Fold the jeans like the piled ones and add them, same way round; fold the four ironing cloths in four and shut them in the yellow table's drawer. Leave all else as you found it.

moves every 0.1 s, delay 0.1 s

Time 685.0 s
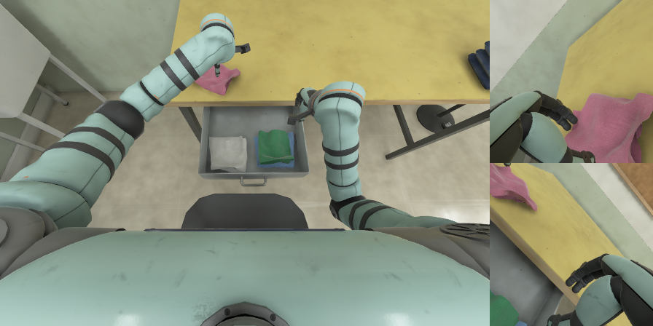C572 R540608328501600509500491600042t513512604i517567605m503567605e570616256 L470607371495599510548511413040t513487604i518434605m504434605e426580300 E500563

R487496508e502494515 L485497496500516500500
R488496508501500500500e496496512 L485497495500516500500
R488496508 L485497495500516500500
R488496508 L484497495500517500500
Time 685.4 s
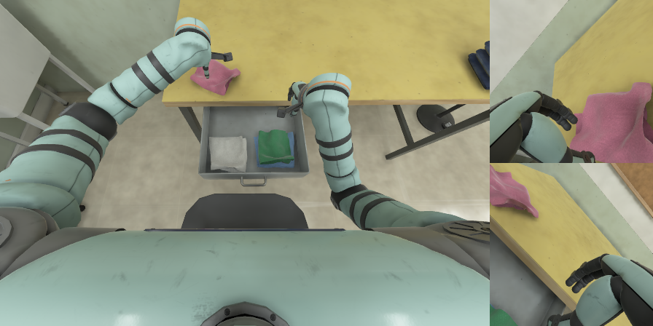C572 R534607333501600509500491600042t513512604i517567605m503567605e570614262 L464606369497599511524511404040t513487604i518434605m504434605e412578296 E500563

R489496508e497495512 L484497496499517500500
R489497507e502494513 L485497497499516500500
R490497507e503493512 L486497496500516500500
R491496507e502493512 L486497496500516500500
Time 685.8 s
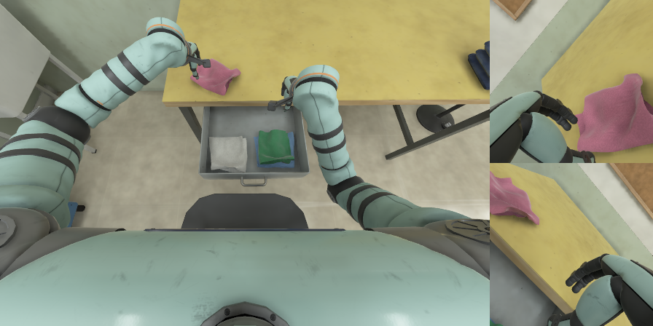C572 R529606336501600509500491600042t513512604i517567605m503567605e568611267 L457606368500599511499511401040t513487604i518434605m504434605e401575291 E500563

R492497506 L485498496500516500500
R492497505 L485498497500516500500
R492497505 L486497497500515500500
R493497505 L487498497500515500500
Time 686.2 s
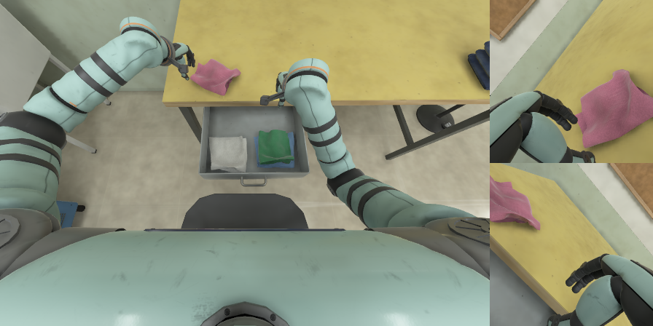C572 R525605340501600509500491600042t513512604i517567605m503567605e567609272 L451605366502599511474511404040t513487604i518434605m504434605e392572286 E500563

R495498504501500500500 L487498498500515500500
R496498503 L488498498499514500500
R496498503 L488498497499514500500
R497498503 L488497498500514500500
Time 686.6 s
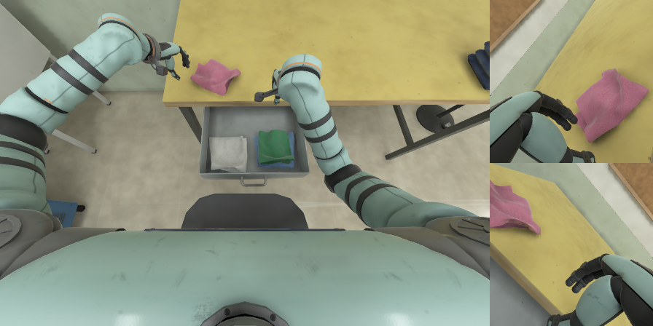C572 R522605342501599510500490599042t513512604i517567605m503567605e566608274 L445605366505599509454510412040t513487604i518434605m504434605e387569283 E500563

R498498502 L489498499501513500500
R498498501 L490498498500512500500
R498498500e504497505 L490498498500512500500
R499498500e507496506 L491498499500512500500
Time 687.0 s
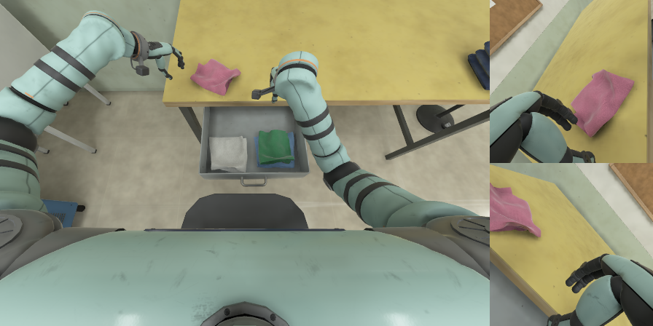C572 R521605344501599510500490599042t513512604i517567605m503567605e565608275 L440605365507599508437511423040t513487604i518434605m504434605e385567281 E500563

L492499499500511500500
R501499500 L493499499500509500500
L496498499500505500500
hold
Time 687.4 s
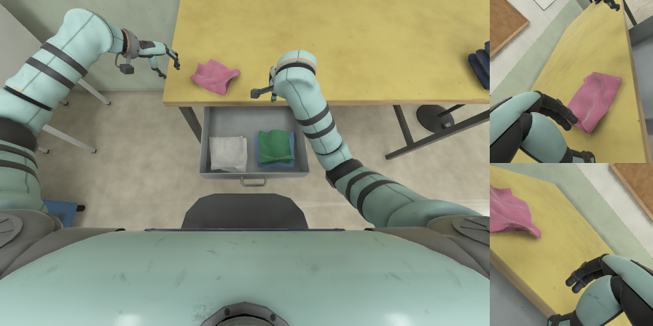C572 R520605344501599510500490599042t513512604i517567605m503567605e566606276 L435605365509599507425511435040t513487604i518434605m504434605e385567281 E500563

hold
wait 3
L502499499
hold
hold
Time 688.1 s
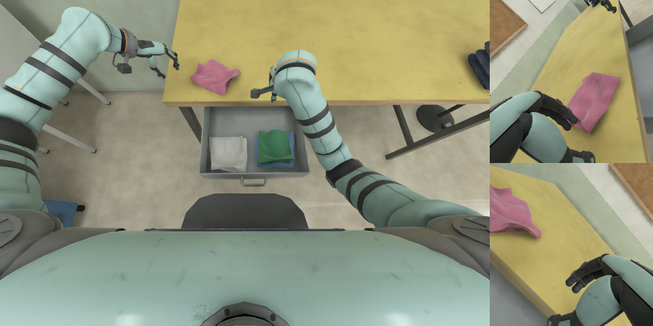C572 R520605344501599510500490599042t513512604i517567605m503567605e566606276 L435605365509599507424511436040t513487604i518434605m504434605e385567281 E500563

hold
R493499503t500499500i500501500m500501500 L504498502499501501500t500505500i500495500m500495500
R484499508499502501500e493491513 L508498506
R480499510499503501500e494486519 L509499507500501501500
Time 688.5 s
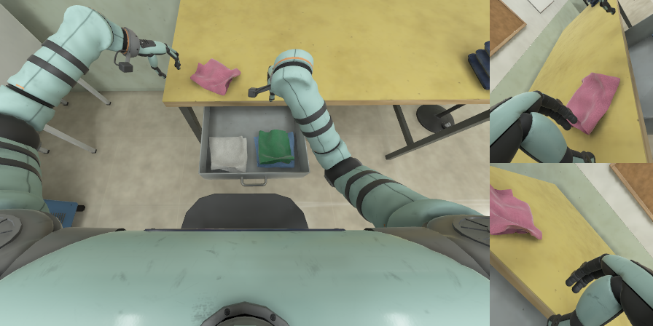C572 R518605345501600510501490600043t513512604i517567605m503567605e565606277 L436605366508600506424510436044t513489604i518432605m504432605e386567282 E500563

R478499511499503500500e494484521 L510499507500501501500
R476499512499502500500e494481523 L511500508499501501500
R475499512500502500500e493478524 L511500508
R474500513499503501500e489478522 L511501508500501501500
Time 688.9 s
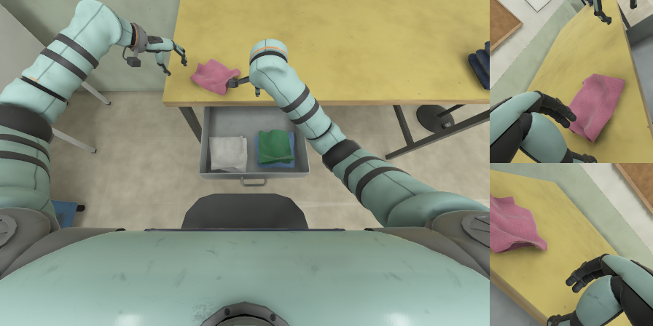C572 R507605351501600508505492600044t513511604i517568605m503568605e562599286 L440606370507600505422508437050t512492604i518430605m504429605e391567287 E500563

R473501513499503501500e487476522 L512501509500501501500
R472502513500502501500e488472522 L512502509500501501500
R472502514500502501500e483474518 L512503509500501501500
R473502515e477479513 L512505509
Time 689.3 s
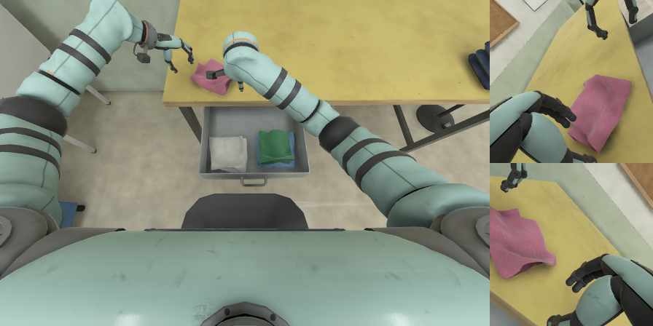C572 R495607357502600507509493599044t513511604i517568605m503568605e556588296 L445607374506600504421507439050t512492604i518430605m504429605e396568291 E500563

R473504514500501501500e474483509 L511506508500500501500
R474506513 L510507507
R476508512 L510507507
R480511510 L509510506
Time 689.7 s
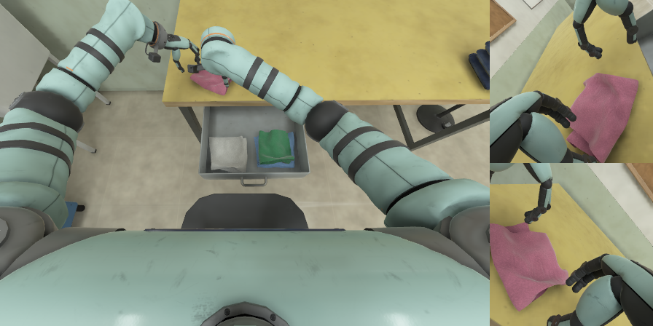C572 R483610364502600506511494599044t513511604i517568605m503568605e545580300 L450611378505600503421506439050t512492604i518430605m504429605e403569295 E500563

R484515508 L507513504
R487516506 L505513503
R490514505e484489500 L505512502
R495508502e491491501 L504506501
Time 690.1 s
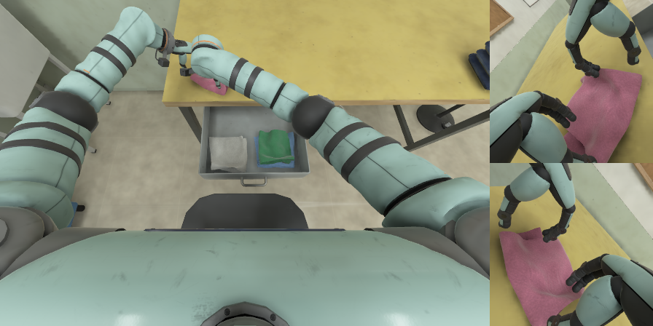C572 R475617368501600506511494599044t513511604i517568605m503568605e536576299 L452617381505600504421506439050t512492604i518430605m504429605e408571297 E500563

Re497496502 L501500499500500500500
R501498498 L501498498
hold
R501498499
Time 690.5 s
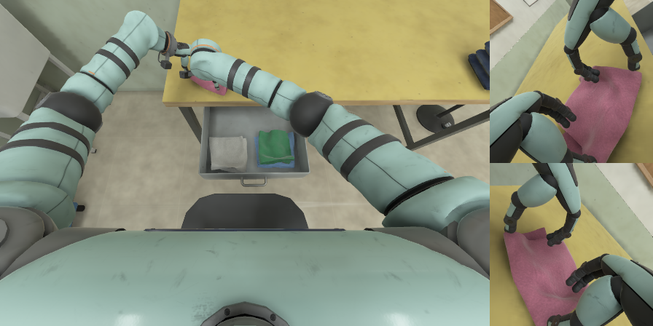C572 R474619368501600506511493599044t513511604i517568605m503568605e534574300 L453619381505600503421506439050t512492604i518430605m504429605e410572298 E500563

hold
R500502498 L501502498
R499508497e496497500 L502508497
R499513496e496495501 L502512496
R499514496e495495501 L502514496
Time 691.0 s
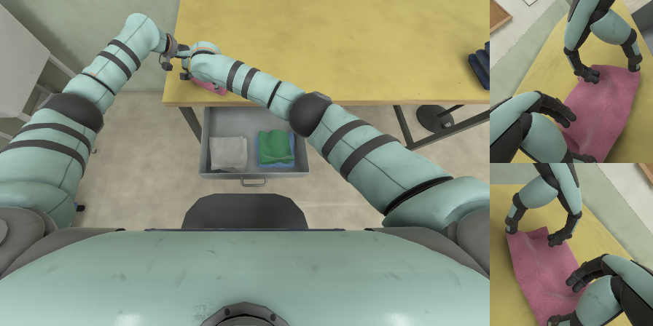C572 R474621368501600506511494599044t513511604i517568605m503568605e534574300 L453621381505600503421506439050t512492604i518430605m504429605e410573297 E500563

R499510497e495496500 L502510497
R500503498e496498500 L501503498
Re498499500 L501499498
hold
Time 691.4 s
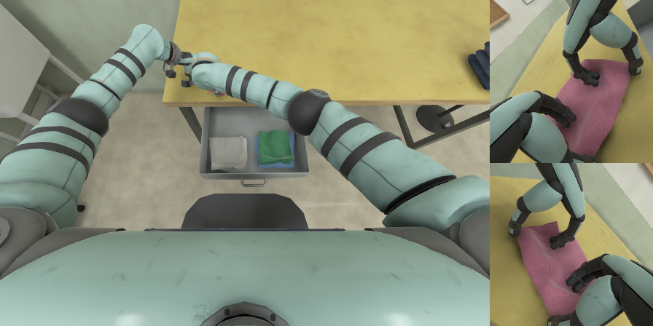C572 R473626367501600507511493599044t513511604i517568605m503568605e533573300 L453626380505600503421506439050t512492604i518430605m504429605e411575297 E500563

hold
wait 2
R502500499 L501500498
R502501498 L501501498
R501501498 L501500499
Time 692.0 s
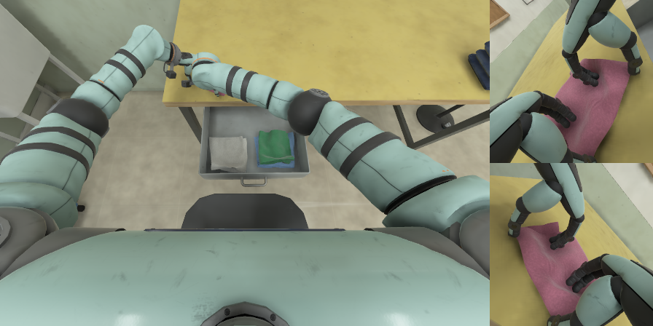C572 R473626367501600506511493599044t513511604i517568605m503568605e533573300 L453626380505600504421506439050t512492604i518430605m504429605e411575297 E500563

L501499499
R501500499m500499500
L500500499
hold
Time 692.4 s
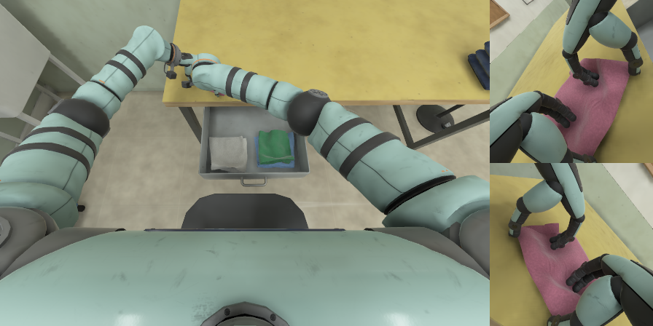C572 R473627368501600507511493599044t513511604i517568605m503568605e532573300 L453627380505600504421506439050t512492604i518430605m504429605e411575297 E500563

R501500498499500500500
Rm501499500
hold
Ri501499500
Rm500499501
Rt500501500 Lt500498500i500501500m500501500
R501500499t500505500i500495500m500495500 L502500499t500494500i500505500m500505500
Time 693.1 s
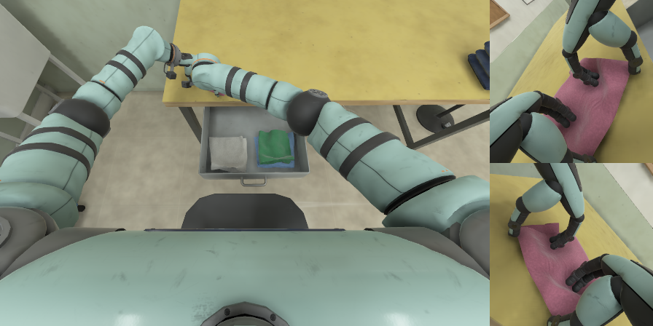C572 R473627368501600506511494599044t513511604i518568605m504568605e532573300 L453627381505600504421507439050t512492604i518429605m504429605e411576297 E500563

R501501500498500500500m500495500 L502500500499500501500
R501501500t500505500i500495500m500495500 L502500500499500502500t500495500i500505500m500505500
R501501500498500501500t500504500i500495500m500495500 L502501500499500502500t500496500i500505500m500505500
R501501500498500501500t500504500i500495500 L502501500t500496500i500505500m500505500
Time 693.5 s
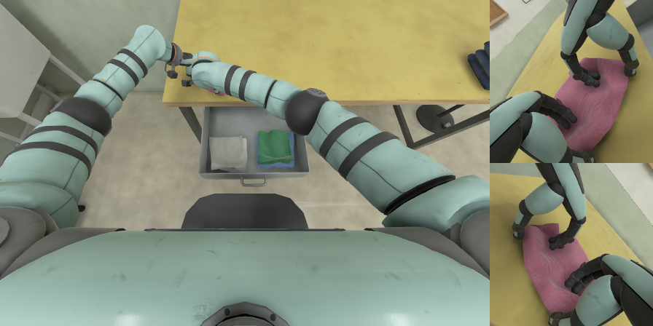C572 R473627368501600505511495599035t513516604i518564605m504564605e531572300 L454627381504600503421505439041t513487604i518433605m504433605e412575298 E500563

R502501500t500504500i500495500m500496500 L502501500499500501500t500496500i500505500
R502501501t500504500i500495500m500496501 L502501500t500496500i500505500m500505500
Rt500504500i500495500m500496501 L502501500t500496500i500505500
R501501500t500504500i500495500m500496501 L502501500t500496500i500505500m500504500
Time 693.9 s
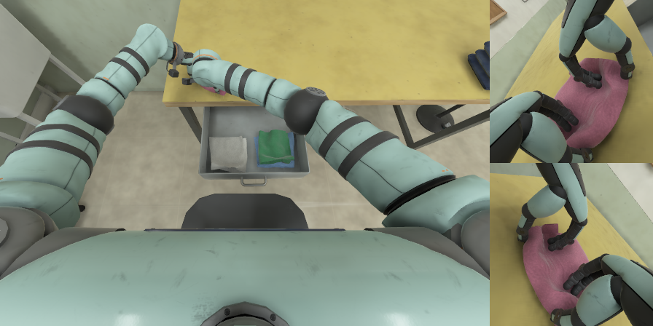C572 R473626369501600504511496599027t513520605i518559605m504560605e530571300 L454627382504600502421504439032t513483605i518438605m504438605e414575299 E500563

R502501501t500504500i500495500m500495500 L502501500t500496500i500505500m500504501
Rt500505500i500494500m500495500 L502501500t500496500i500505500m500504501
R501501500i499494500m500495500 L502500500t500495500i500505500m500504501
R501501501t499505500i499494500m500496501 L501501500t500495500i500505500m500505500
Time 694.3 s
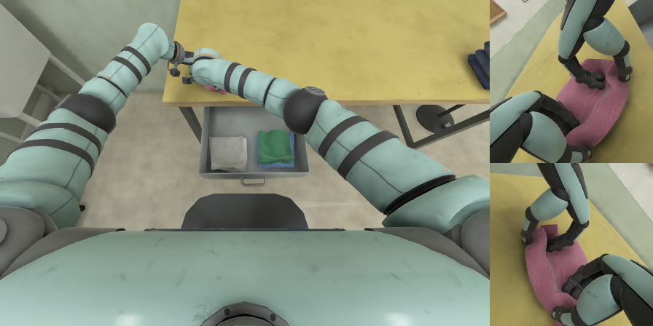C572 R473626370501600504511496599019t513523605i518554606m504555605e530571300 L455627382504600502421504439024t513479605i518443605m504442605e415574299 E500563

R502501501t499506499i500493499m500495500 L501501500t500495500i500505500m500505500
Rt499507499i500493499m500495500 L502501500t500495500i500506500m500505500
R502502501i500493500m500495500 L502501500t500495500i500506500m500505500
R502501501t499506500i500494500m500495500 L501501500t499494500i500507500m500505500
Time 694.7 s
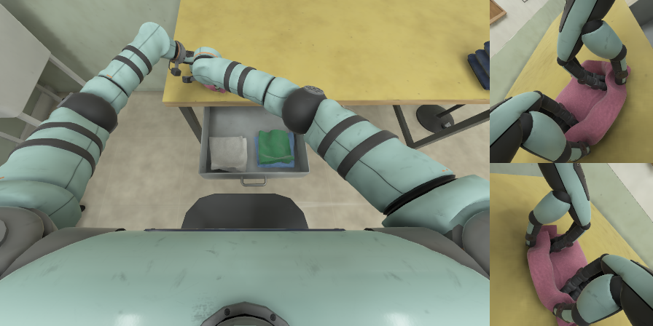C572 R473626371501600504511496599010t514527605i518548605m504550605e529570300 L456627383504600502421504439016t513475605i518447606m504446605e416574300 E500563

R502501501t499501499i500494499m500495500 L501501501t499493499i500507499m500505500
Rt499501499i500493498m500495500 Lt499492499i500508499m500505500
Ri500493498m500495500 L501501499i500509499m500506500
Rm500495500 Lt500496499i500503499m500506500
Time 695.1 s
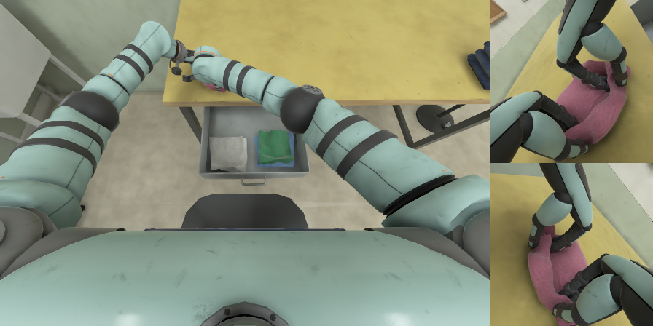C572 R473626372501600504511496599006t514525605i518543605m504545605e528570300 L456626383504600502421504439010t513473606i518451606m504450606e417574301 E500563

Rm500495500 Li499502499m500504500
Rt500512497i499495498m500497498 Lt501480494i498514495m500506497
Rt501525491i498487494m500493496 L500502499t503466486i498521490m500509494
Rt503536483i497480488m501489493 Lt505458479i498526486m501512493
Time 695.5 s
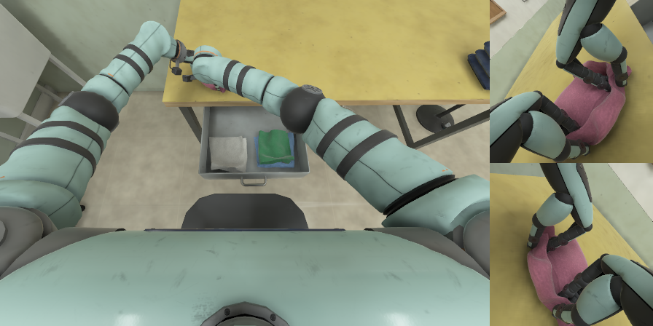C572 R473626372501600504511496599003t514525605i518540605m504542605e528570300 L456626383503600502421504439007t512475606i517456606m503453606e417574300 E500563

Rt504536482i497478487
hold
hold
R502499499500503499500m503489494 L500501499500503501500
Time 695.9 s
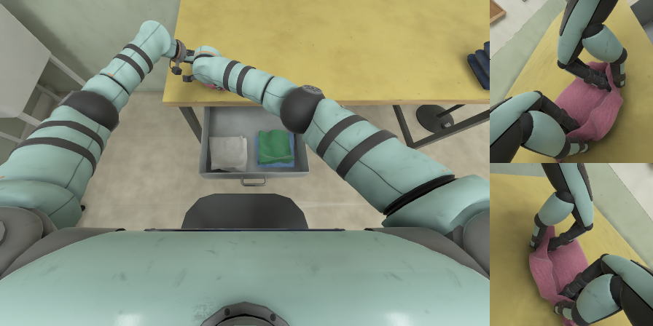C572 R473626372501600504511496599000t514528604i518540605m502541605e528570300 L456626384503600502421504439004t513472606i518455606m506455604e417574301 E500563

R502496499500506499500t504535482i497477487 L500498499501505501500
R502492499500507499500 L500494499502506500500
R502488498501506498500i497477486m502488493e494490501 L500490499502506500500
R503483498502503498500e502488506 L500483499502503500500
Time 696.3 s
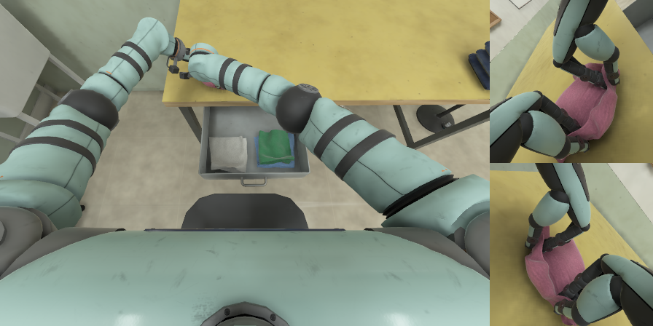C572 R473624371502600503519496598000t514528604i518540605m503541605e526568299 L456625383503600503416504445004t514472606i518455606m506455604e417573300 E500563

R504478498502500499500i496477486e508488508 L499478499502499500500
R505477498501498499500e511490508 L499477499502497500500
R506477499501497499500 L499477499502496499500
R506477500502496499500 L499477499502495498500i497526486
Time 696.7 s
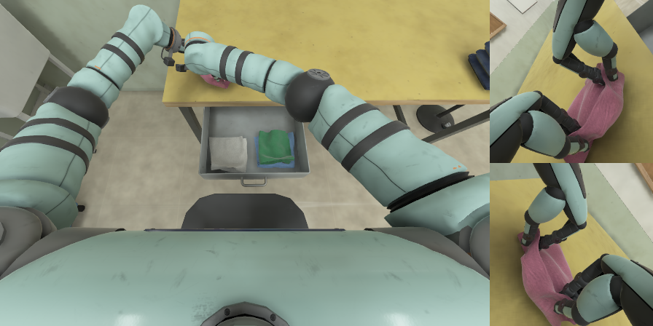C572 R475616371505600506518493598000t514529604i518541605m504542606e529563302 L456616383503600506417506444004t514472606i518455606m506456604e414570300 E500563

R507476500502496499500 L498476500502494499500
R508477499501496499500 L499476499501493499500
R509477498501495499500 L499476498501493499500m498510495
R510477496501494499500t503535481m501487492 L500476495502493500500
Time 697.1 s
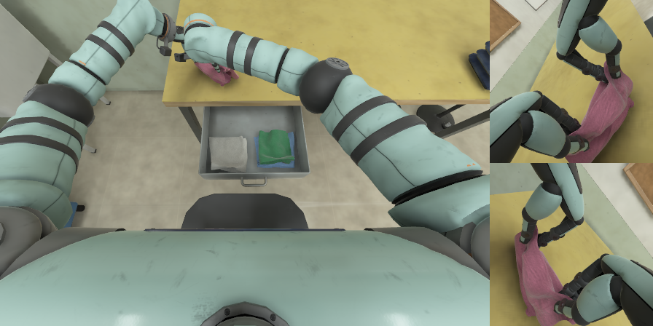C572 R477606372505599509512490599000t514529604i519541605m504542606e536561305 L456606383505600509423509437004t514471606i519454607m506455604e408568298 E500563

R510478494501495499500 L501477493502493500500
R510480493501495499500 L501480491501494500500
R510482492501494499500 L502482489501494500500t504461478m500511494
R511484492501495499500 L503483489501494500500
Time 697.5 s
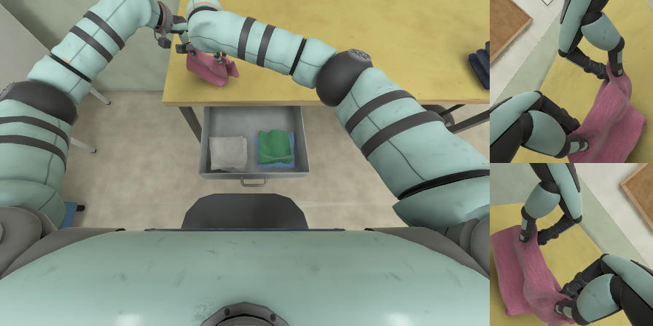C572 R479597370504599512503488599000t514529604i519541605m503542606e544559308 L458597380505599511430511430004t514471606i519454607m504455605e403565297 E500563

R511486493500496499500 L502484489501494500500
R510487493500495499500 L502486489501494500500
R508489493500496499500 L502489491501495501500i496528485
R507494495500498499500 L500493495500497501500
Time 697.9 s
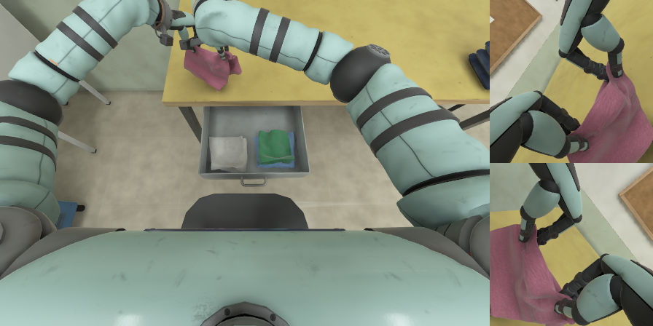C572 R482591367504599513496487599000t514529604i519541605m503542606e550558309 L460592375505599513436513424003t514471606i519454607m503456605e398562295 E500563

R505498498
hold
hold
hold
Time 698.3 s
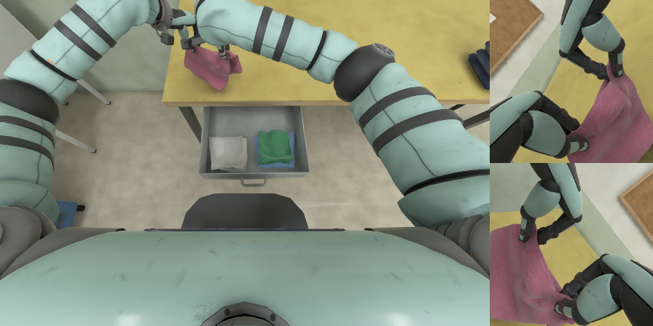C572 R483590367504599513495487599000t514529604i519541605m503542606e552557309 L460591374504599513437513423003t514471606i519454607m503456605e398561295 E500563

hold
hold
hold
hold
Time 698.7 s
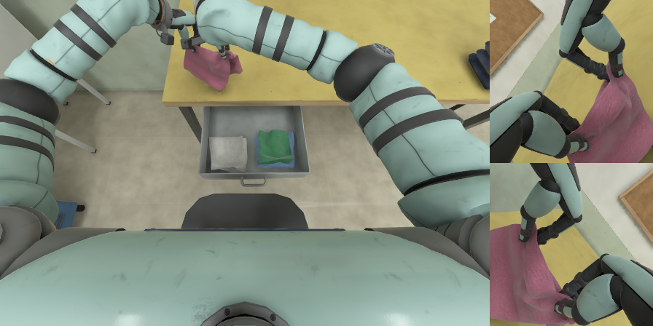C572 R483590367504599513495487599000t514529604i519541605m503542606e552557309 L460591374504599513437513423003t514471606i519454607m503456605e398561295 E500563

hold
hold
hold
hold
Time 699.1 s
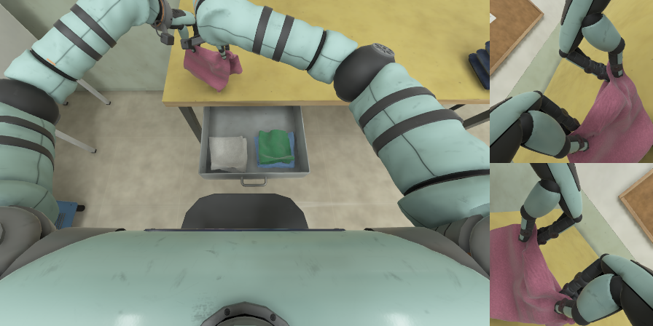C572 R483590367504599513495487599000t514529604i519541605m503542606e552557309 L460591374504599513437513423003t514471606i519454607m503456605e398561295 E500563

hold
hold
hold
R505496500500497499500 L502496498501499501500
R507493500501494499500 L506493496502499501500
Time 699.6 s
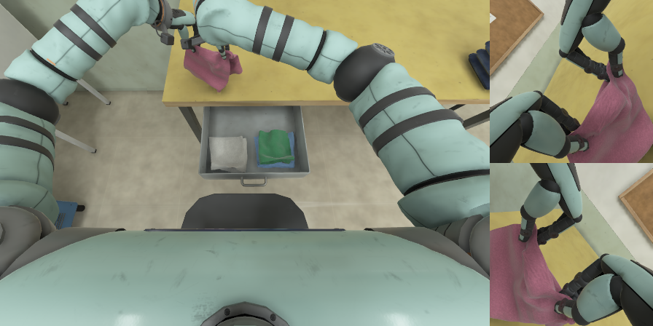C572 R483590367504599513494487599000t514529604i519541605m503542606e552557309 L460591374504599513437513423003t514471606i519454607m503456605e398561295 E500563

R509492500501493499500 L511491495502498500500
R512493500501492499500 L515492494501496500500
R516493500501491500500 L518493493501494500500
R520493500501490500500 L521493493501492500500
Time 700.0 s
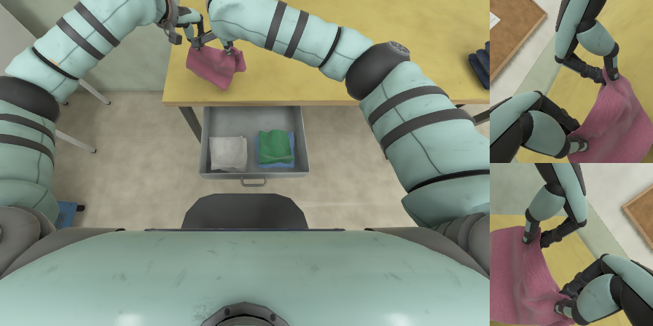C572 R487588367504599516482485597000t514529604i518541605m503542606e558557310 L465588372504599515441514421003t513471606i518454607m502456605e398560295 E500563

R523494500501491500500 L522493493501490500500
R525495500501492500500 L523495493501490500500
R525496500500493500500 L523496495501492500500
R524498500500494500500 L524497496500494500500
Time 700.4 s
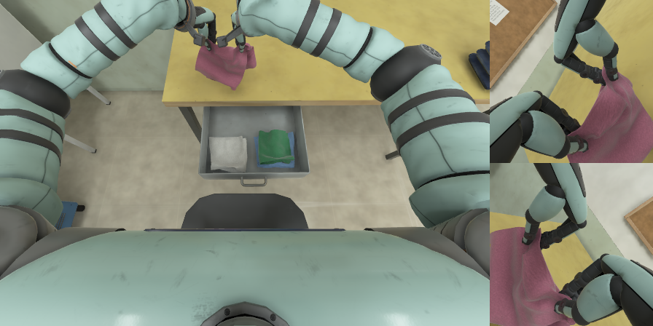C572 R497586368502598517470484594000t514529604i518541605m503542606e570557309 L474586370502599517453516413003t512471606i518454606m502456605e403560298 E500563

R523498501500495500500 L523499496500495500500
R522499501500496500500 L521499497500495500500
R519499500500497500500 L519499497500496500500
R516498500500497500500 L516498498
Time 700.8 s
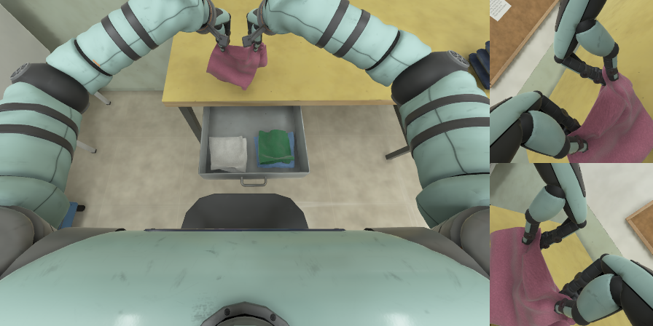C572 R506586369500598518463484591000t514529604i518541605m503542606e580558306 L484586369500599517460515410003t512471606i518455606m502456605e411560302 E500563

R509498499 L509498498500499500500
R502498499
hold
hold
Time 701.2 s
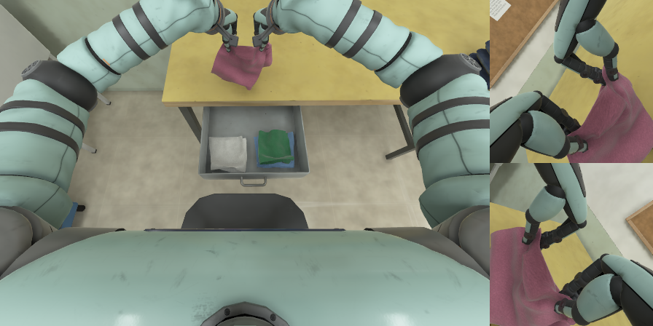C572 R509586369500598518461484591000t514529604i518541605m503542606e584558305 L487586369500599517461515409003t512471606i518455606m502456605e414560304 E500563

hold
hold
hold
L500498499 B500496500
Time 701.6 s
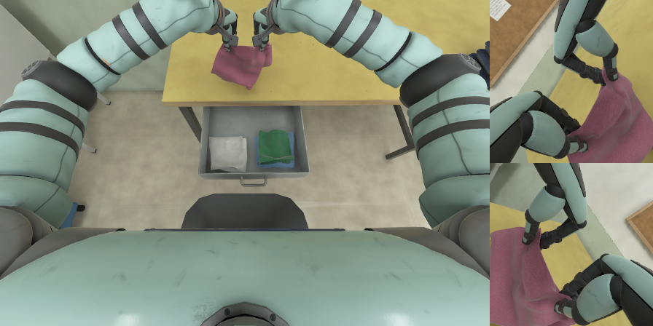C572 R509586369500598517461484591000t514529604i518541605m503542606e584558305 L487586369500599517461515409003t512471606i518455606m502456605e414560304 E500563

B501489500
B502482500
B502474500
B503466500
